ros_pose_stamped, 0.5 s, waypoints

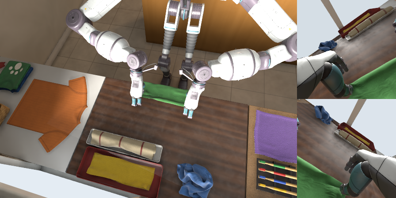R 638 -125 821, -9 -1 -100, 100 0 -9, 51, tips 21 22 153, 30 94 155, 6 93 155. L 637 162 819, -9 0 -100, -100 -1 9, 50, tips 22 -22 153, 30 -93 154, 6 -93 154. Base. Camera 1101 118 1812, -42 -17 -89, -26 96 -7
right_pose: {position: {x: 0.6382, y: -0.1248, z: 0.8205}, orientation: {x: -0.706, y: -0.707, z: 0.035, w: 0.031}}
right_gripper: {position: 0.0507}
right_thumb: {thumb_x: 0.0214, thumb_y: 0.0224, thumb_z: 0.1533}
right_index: {index_x: 0.0297, index_y: 0.0935, index_z: 0.1547}
right_middle: {middle_x: 0.0058, middle_y: 0.0934, middle_z: 0.1547}
left_pose: {position: {x: 0.6366, y: 0.1623, z: 0.8189}, orientation: {x: 0.711, y: -0.702, z: -0.031, w: 0.030}}
left_gripper: {position: 0.0502}
left_thumb: {thumb_x: 0.0215, thumb_y: -0.0225, thumb_z: 0.1533}
left_index: {index_x: 0.0299, index_y: -0.0928, index_z: 0.1542}
left_middle: {middle_x: 0.0057, middle_y: -0.0934, middle_z: 0.1543}
base: {forward: 0.0000, left: 0.0000, turn_left: 0.000}

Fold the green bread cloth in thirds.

right_pose: {position: {x: 0.6423, y: -0.1252, z: 0.8419}, orientation: {x: -0.706, y: -0.708, z: -0.014, w: -0.016}}
right_gripper: {position: 0.0512}
right_thumb: {thumb_x: 0.0212, thumb_y: 0.0218, thumb_z: 0.1534}
right_index: {index_x: 0.0297, index_y: 0.0942, index_z: 0.1546}
right_middle: {middle_x: 0.0058, middle_y: 0.0937, middle_z: 0.1547}
left_pose: {position: {x: 0.6404, y: 0.1615, z: 0.8408}, orientation: {x: 0.711, y: -0.703, z: 0.017, w: -0.019}}
left_gripper: {position: 0.0501}
left_thumb: {thumb_x: 0.0216, thumb_y: -0.0220, thumb_z: 0.1531}
left_index: {index_x: 0.0297, index_y: -0.0942, index_z: 0.1542}
left_middle: {middle_x: 0.0056, middle_y: -0.0933, middle_z: 0.1541}
